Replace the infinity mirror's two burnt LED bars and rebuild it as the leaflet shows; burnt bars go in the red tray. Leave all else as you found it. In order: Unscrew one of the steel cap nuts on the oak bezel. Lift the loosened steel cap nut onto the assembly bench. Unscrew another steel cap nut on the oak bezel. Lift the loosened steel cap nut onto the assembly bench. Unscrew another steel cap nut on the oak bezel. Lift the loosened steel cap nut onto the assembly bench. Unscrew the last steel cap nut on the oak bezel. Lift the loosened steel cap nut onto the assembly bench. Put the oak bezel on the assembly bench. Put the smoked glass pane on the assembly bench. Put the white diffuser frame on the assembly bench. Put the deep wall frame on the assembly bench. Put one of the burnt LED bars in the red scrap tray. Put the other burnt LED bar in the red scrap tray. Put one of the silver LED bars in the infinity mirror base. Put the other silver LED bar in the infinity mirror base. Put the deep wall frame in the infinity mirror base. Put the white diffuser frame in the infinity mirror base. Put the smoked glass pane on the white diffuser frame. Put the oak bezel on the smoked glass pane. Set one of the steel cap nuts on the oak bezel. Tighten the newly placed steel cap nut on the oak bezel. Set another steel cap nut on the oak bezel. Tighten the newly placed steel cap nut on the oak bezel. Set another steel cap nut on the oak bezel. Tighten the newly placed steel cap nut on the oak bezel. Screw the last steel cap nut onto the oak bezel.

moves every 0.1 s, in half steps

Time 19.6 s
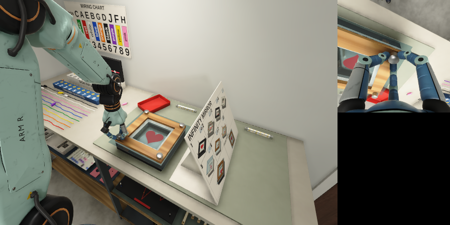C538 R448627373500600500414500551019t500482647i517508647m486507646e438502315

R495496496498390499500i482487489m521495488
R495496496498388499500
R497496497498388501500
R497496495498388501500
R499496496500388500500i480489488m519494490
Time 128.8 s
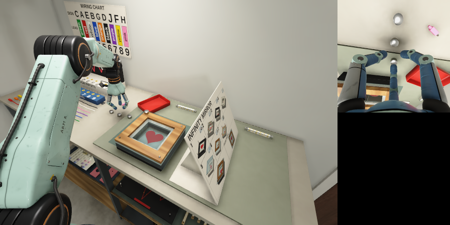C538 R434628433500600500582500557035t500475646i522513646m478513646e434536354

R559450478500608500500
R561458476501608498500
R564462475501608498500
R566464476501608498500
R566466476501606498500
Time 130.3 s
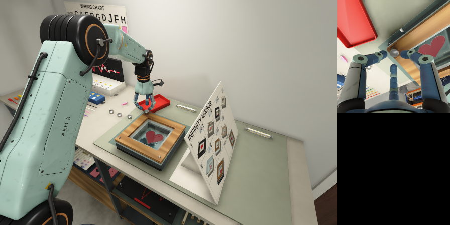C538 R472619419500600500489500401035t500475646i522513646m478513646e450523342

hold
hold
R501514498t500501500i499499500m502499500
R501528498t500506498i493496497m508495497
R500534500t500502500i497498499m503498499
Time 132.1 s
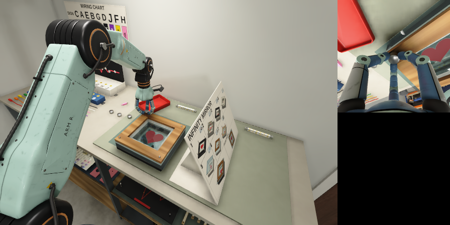C538 R472627419500600500489500401020t500482645i516510645m486508645e451526344

R500500500499486502500
R500500500500470500500
R498500499500452500500i478486486
R498500499500436500500m522489486
R500500500500430500500
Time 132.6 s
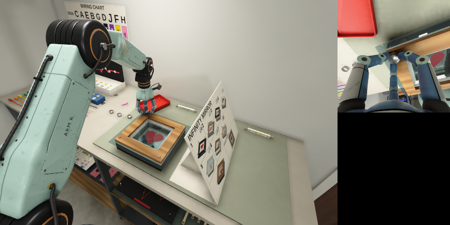C538 R472627419500600500524500403019t500482645i516510645m485508645e451526344

R500500500500456500500
R500500500500484500500
hold
hold
R498500499498478499500t500516492i480486487m521489487
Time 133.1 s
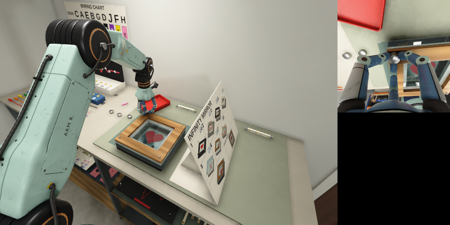C538 R472627419500600500543500410019t500482645i516510645m485508645e451526344

R498500499498450501500t500515493i481487488m519490489
R500500500499422502500t500514493i482488488m518491489
R499500502499398502500t500513494i482488489m517491490
R498500501500388500500i483488490
R498500501500386500500t500512494
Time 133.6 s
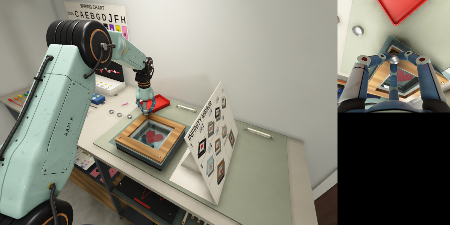C538 R472627418500600500594500465020t500482645i516510645m485509645e451526344

R498500501499386502500i484488490
R498500501498386501500m517492491
R498500501499384502500
R498500501499386502500
R498500501499386502500
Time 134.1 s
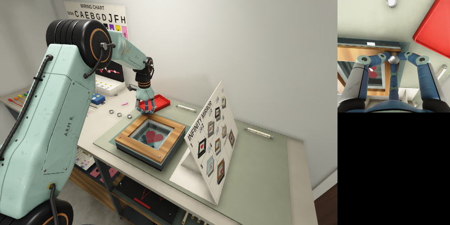C538 R472627418500600500575500566020t500482645i516510645m485509645e451526344

R498500501498386501500
R496500501498386501500
R496500501499384502500
R496500501499384502500
R496500499499386502500
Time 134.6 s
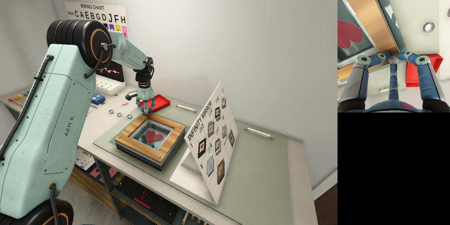C538 R472627419500600500478500597020t500482645i515510645m485509645e451526345

R496500499499386502500t500512495i485489491
R496500499498386499500
R496500499498386499500
R496500499498384501500
R499500498499384502500
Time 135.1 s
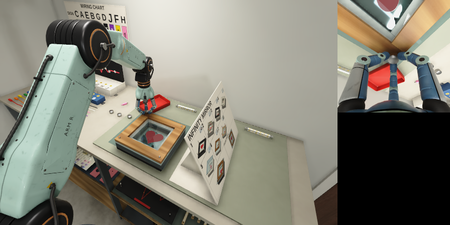C538 R472626419500600500403500526020t500481646i516509645m485508645e451526345

R499500498499386502500
R499500498498386501500
R499500498498386501500
R500500500499386502500
R500500500500394500500
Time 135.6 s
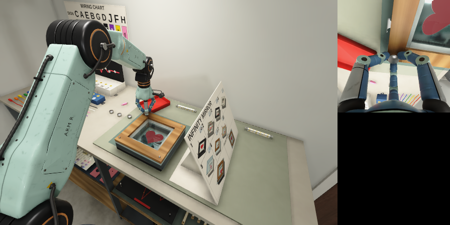C538 R472626419500600500431500427020t500481646i516509645m485508645e451526344

R500500500500434500500
hold
R500500500500496500500
hold
hold
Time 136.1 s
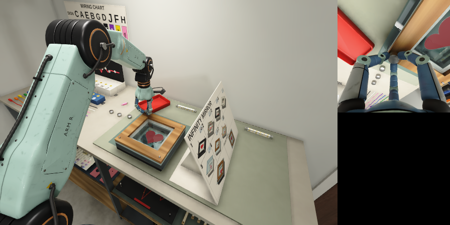C538 R472626419500600500456500410020t500481646i517509645m486508645e451526344

R500500500500504500500t500510496i488492494m512495494
R500500500500514500500t500503499i496497498m504498498
R500500500500550500500t500499500i501501500m499500500
R500500500500590500500t500497500i502502500m497501500
R501502498500610500500t500497500i502502500m497501500
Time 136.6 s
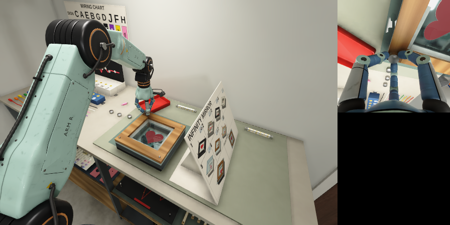C538 R472626419500600500426500433024t500479646i519510646m484510645e451526344

R500500500501612498500
R500500500501612498500i500500499
R500500500500612500500i500501500m498501500
R500500500500612500500t500499500i501501501m497501501
R500500500501614498500m497501501
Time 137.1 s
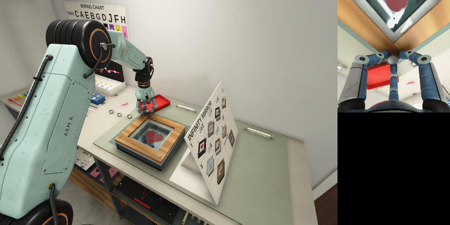C538 R472626419500600500405500531029t500477646i520511646m481511646e451526344

R500500500501612498500t500499500m498501501
R500500500500610500500t500499500i501501500
R500500500500612500500
R500500500501612498500m499501500
R500500500502612499500
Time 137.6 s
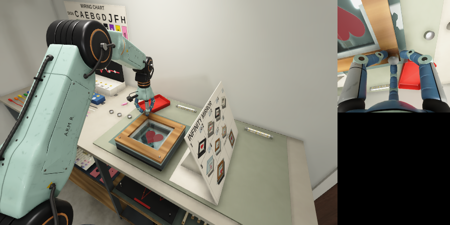C538 R472626419500600499481501598032t500476646i521512646m479512646e451526345

R500500500502610499500
R500500500501612498500
R500500500500612500500
R500500500500612500500
R500500500501612498500
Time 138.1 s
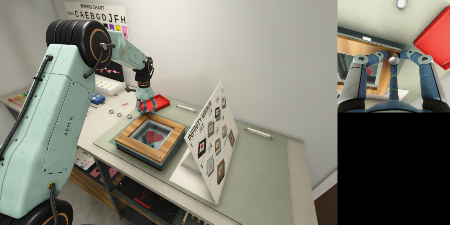C538 R472626419500600499576501565033t500476646i521512646m479512646e451526345

R500500500502610499500
R500500500502610499500
R500500500501612498500
R500500500500612500500
R500500500500610500500
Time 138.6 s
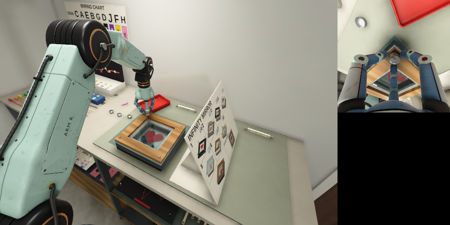C538 R472626419500600500594500466033t500476646i521512646m479512646e451526344

R500500500501610498500
R500500500501614498500
R500500500501612498500
R500500500501614498500
R500500500501602498500
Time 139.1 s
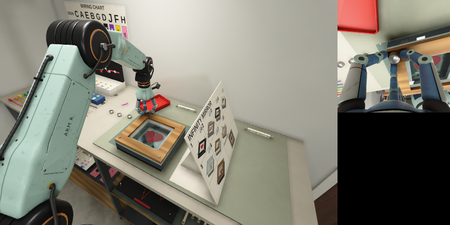C538 R472627419500600499517499401033t500476646i521512646m479512646e451526345

R500500500501564498500
R500500500500524500500
hold
hold
R500500500500498500500t500504500i496498500m504498500
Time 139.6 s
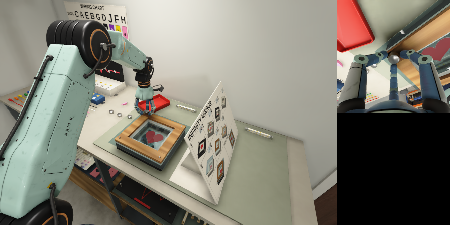C538 R472626419500600499488499401033t500476646i521512646m479512646e451526345

R500500500500496500500
Rt500504500i496497500m504498500
R500500500500498500500t500504500i496497500m504497500
R500500500500496500500t500499500i500499500m504497500
R500500500500488500500t500499500m504497500
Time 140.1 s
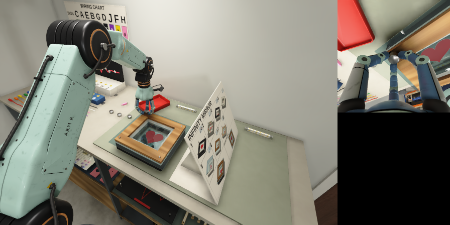C538 R472626419500600499491499400024t500480647i518510647m484509647e451526345

R500500500500452500500t500501499i498499499m501500499
R500500500500410500500t500508497i491495496m507496496
R500500500499392502500t500512496i486492493m512494493
R500500500499388502500t500513494i483488490m516491491
R500498500499388502500t500513494i482487489m518491490
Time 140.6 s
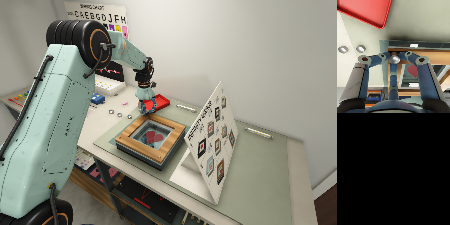C538 R472627418500600500563500423020t500482646i516511646m485508646e451526344

R499498502500390500500t500514494i482486489
R499498502500388500500m519491490
R499496502499388502500t500513494m519491489
R499498502499388502500
R498498501499386502500
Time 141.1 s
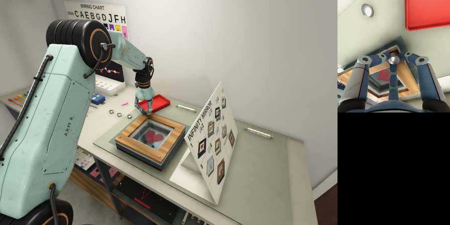C538 R472627418500600500599500516019t500483646i515512646m485507646e451526344

R498498501499388502500
R498498501499388502500
R498498501499388502500
R496496501500388500500i484484489m520492489
R496496501500388500500
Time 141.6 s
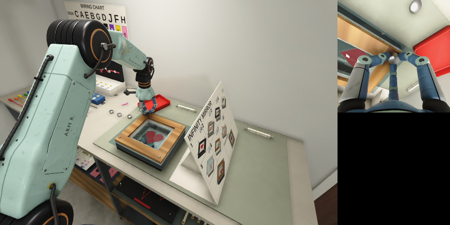C538 R473627418500600500534500594019t500483646i515512646m484507646e451526344

R496498501498388501500
R496498501498388501500
R496498499499390502500m521493489
R496496499499390502500
R496496499498386501500
